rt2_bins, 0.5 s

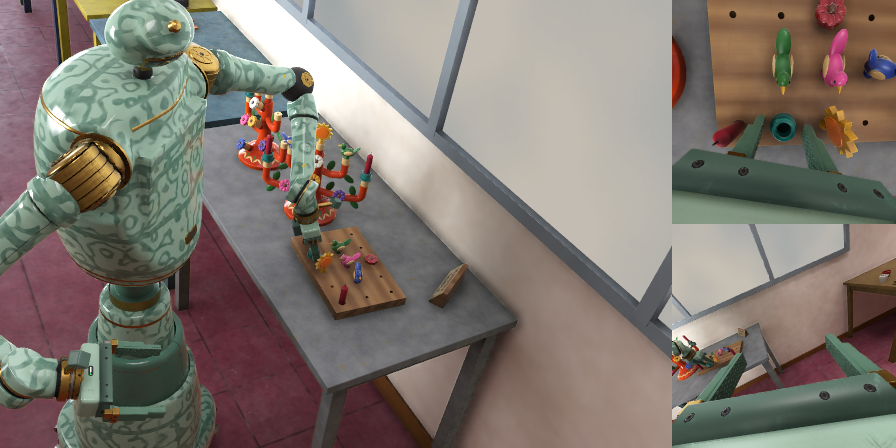R 289 -475 1143, 84 50 -21, 48 -87 -12, 110. L 380 308 851, 25 13 -96, 43 -90 -1, 51. Base. Camera 643 -1185 2112, -11 79 -61, 96 25 15

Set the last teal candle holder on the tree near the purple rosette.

0 128 128 128 128 128 128 0 129 128 127 128 128 126 201 128 128 128
